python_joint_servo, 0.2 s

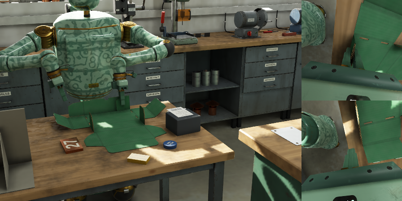R joints 68 60 -65 128 109 -98 3, 405 -198 89, 4 27 -96, 100 1 4, 0. L joints 88 29 -95 113 99 -101 28, 448 86 44, 14 1 -99, 99 1 14, 9. Torso joints 256. Base. Camera 2154 -380 644, -89 33 -32, 35 94 -2
right.servo_j([1.179, 1.043, -1.127, 2.238, 1.908, -1.712, 0.045])
right.gripper.move(0.000)
left.servo_j([1.543, 0.504, -1.663, 1.973, 1.719, -1.764, 0.495])
left.gripper.move(0.009)
torso.move(0.256)
base.move(0.000, 0.000, 0.000)

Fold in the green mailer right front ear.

right.servo_j([1.180, 1.043, -1.130, 2.237, 1.912, -1.716, 0.050])
left.servo_j([1.540, 0.499, -1.665, 1.965, 1.722, -1.764, 0.489])
left.gripper.move(0.005)
